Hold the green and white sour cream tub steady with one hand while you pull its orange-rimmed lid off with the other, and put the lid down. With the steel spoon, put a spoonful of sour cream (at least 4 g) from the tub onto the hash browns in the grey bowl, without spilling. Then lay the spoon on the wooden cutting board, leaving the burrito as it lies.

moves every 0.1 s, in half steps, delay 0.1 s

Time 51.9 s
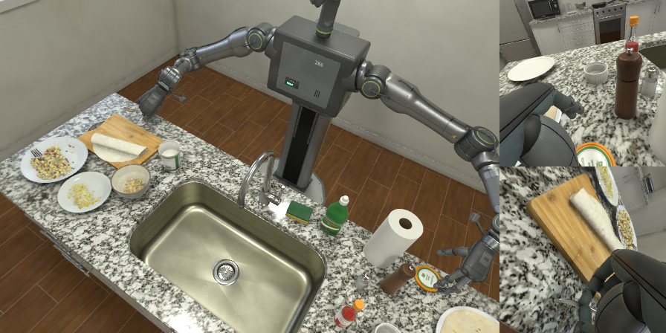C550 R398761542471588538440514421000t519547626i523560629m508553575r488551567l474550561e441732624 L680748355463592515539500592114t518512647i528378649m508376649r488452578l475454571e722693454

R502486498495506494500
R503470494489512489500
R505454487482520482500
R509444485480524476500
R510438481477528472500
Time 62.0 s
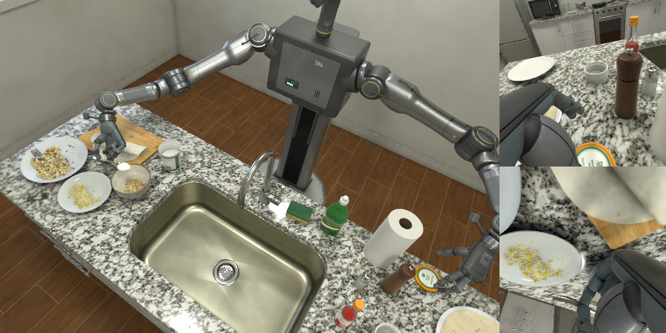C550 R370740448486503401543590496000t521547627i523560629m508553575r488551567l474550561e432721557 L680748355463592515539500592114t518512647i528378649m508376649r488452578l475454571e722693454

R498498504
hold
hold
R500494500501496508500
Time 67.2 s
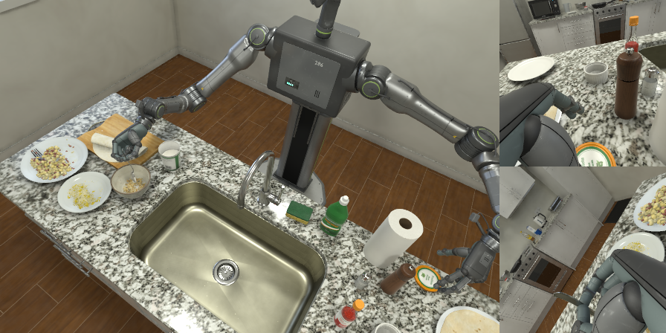C550 R403724437524521405406529483000t521547627i523560629m508553575r488551567l474549561e448747562 L680748355463592515539500592114t518512647i528378649m508376649r488452578l475454571e722693454

hold
hold
hold
hold
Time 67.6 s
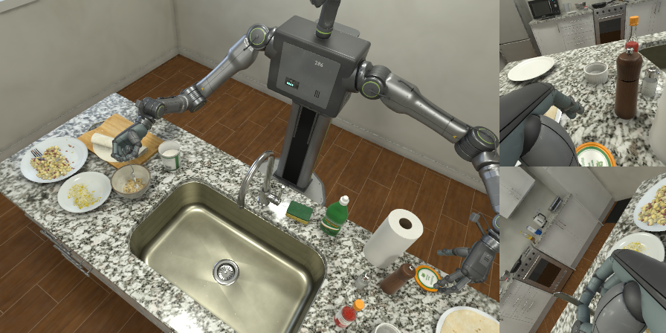C550 R403724437524521405406529483000t521547627i523560629m508553575r488551567l474549561e448747562 L680748355463592515539500592114t518512647i528378649m508376649r488452578l475454571e722693454

hold
hold
hold
hold
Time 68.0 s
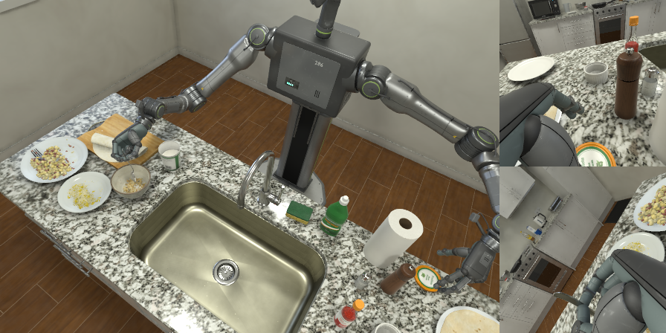C550 R403724437524521405406529483000t521547627i523560629m508553575r488551567l474549561e448747562 L680748355463592515539500592114t518512647i528378649m508376649r488452578l475454571e722693454

hold
hold
hold
hold
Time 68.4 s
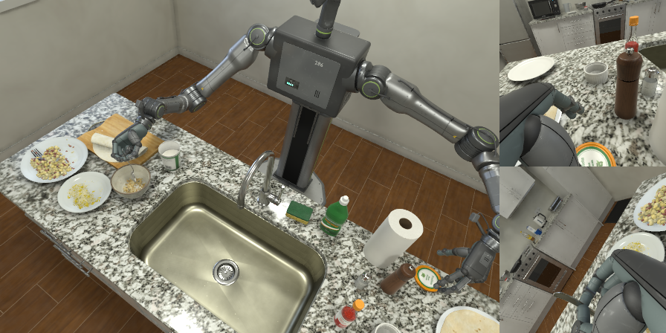C550 R403724437524521405406529483000t521547627i523560629m508553575r488551567l474549561e448747562 L680748355463592515539500592114t518512647i528378649m508376649r488452578l475454571e722693454

hold
hold
Ri506477479
hold
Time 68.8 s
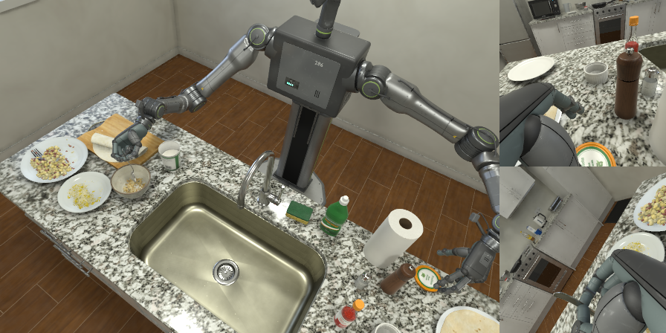C550 R403724437524521405406529483000t521547627i523560629m508553575r488551567l474549561e448747562 L680748355463592515539500592114t518512647i528378649m508376649r488452578l475454571e722693454

hold
hold
hold
hold
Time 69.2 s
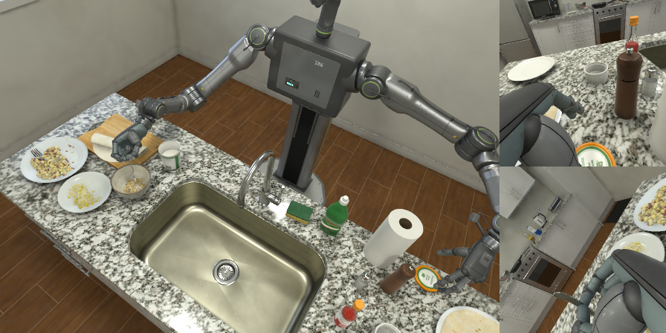C550 R403724437524521405406529483000t521547627i523560629m508553575r488551567l474549561e448747562 L680748355463592515539500592114t518512647i528378649m508376649r488452578l475454571e722693454

hold
hold
hold
hold
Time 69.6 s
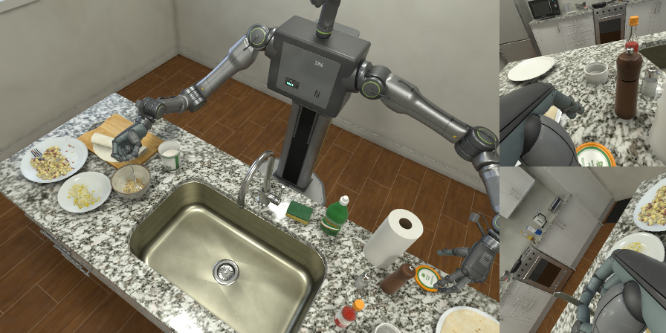C550 R403724437524521405406529483000t521547627i523560629m508553575r488551567l474549561e448747562 L680748355463592515539500592114t518512647i528378649m508376649r488452578l475454571e722693454

hold
hold
hold
hold
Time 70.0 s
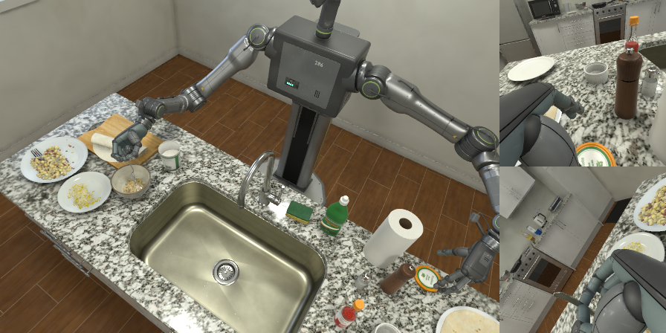C550 R403724437524521405406529483000t521547627i523560629m508553575r488551567l474549561e448747562 L680748355463592515539500592114t518512647i528378649m508376649r488452578l475454571e722693454

hold
hold
hold
hold
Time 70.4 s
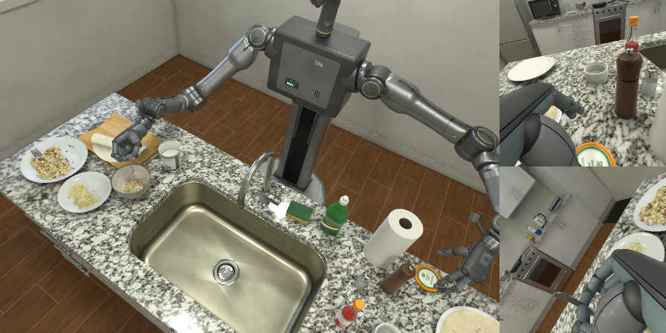C550 R403724437524521405406529483000t521547627i523560629m508553575r488551567l474549561e448747562 L680748355463592515539500592114t518512647i528378649m508376649r488452578l475454571e722693454

R498498504
R490496503501502492500
R480496502504506483500
R468492499505512471500
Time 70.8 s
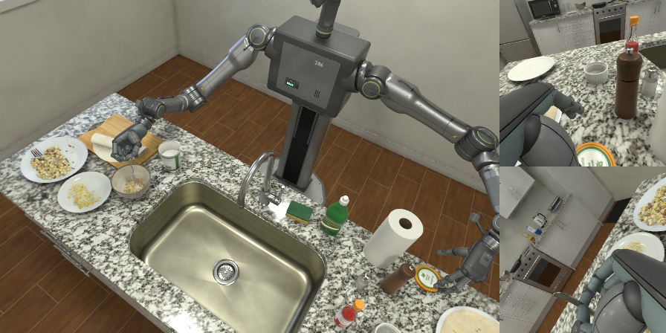C550 R403724437524521405406530483000t521547627i523560629m508553575r488551567l474549561e448746562 L680748355463592515539500592114t518512647i528378649m508376649r488452578l475454571e722693454

R460492498508516463500
R453490497508518459500
R451492497510518457500
R450492499510518457500t507521490i506477478
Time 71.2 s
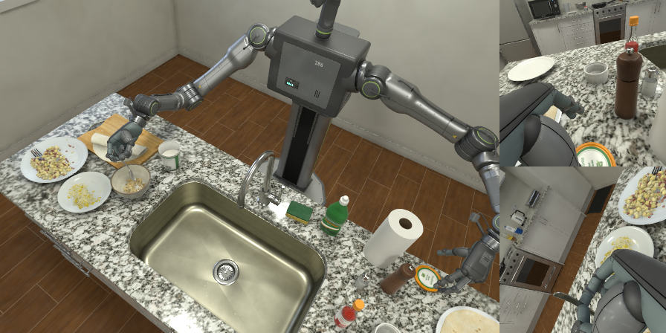C550 R397723436520521404413548492000t521547627i523560629m508553575r488551567l474549561e444741558 L680748355463592515539500592114t518512647i528378649m508376649r488452578l475454571e722693454

R452492499510518457500
R454496502508518455500
R457500508504518455500
R459506514502518456500
